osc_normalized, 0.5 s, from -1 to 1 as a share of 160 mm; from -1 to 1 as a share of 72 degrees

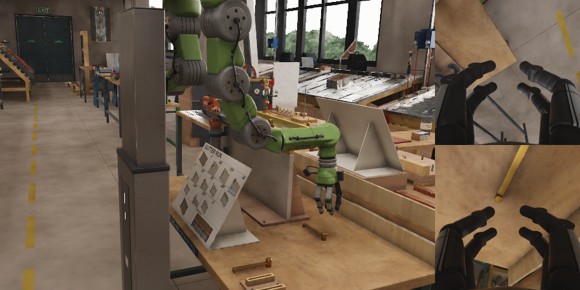R 494 -181 113, 6 -9 -99, 85 52 0, 35, tips 18 -25 147, 18 26 147, -18 26 147, -18 -25 147. L 32 590 352, 0 0 -100, -82 57 0, 33, tips 19 24 146, 18 -25 147, -18 -24 147, -18 24 147. Base. Camera -396 -1302 647, 37 90 -22, 92 -38 2

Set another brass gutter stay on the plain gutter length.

[-0.066, -0.095, -0.230, -0.016, -0.011, -0.026, 0.45, 0.000, 0.000, 0.000, 0.000, 0.000, 0.000, 0.000, 0.000, 0.000, 0.000, 0.000, 0.000, 0.000, 0.000, 0.000, 0.000, 0.000, 0.000, 0.47, 0.000, 0.000, 0.000, 0.000, 0.000, 0.000, 0.000, 0.000, 0.000, 0.000, 0.000, 0.000, 0.000, 0.000, 0.000]
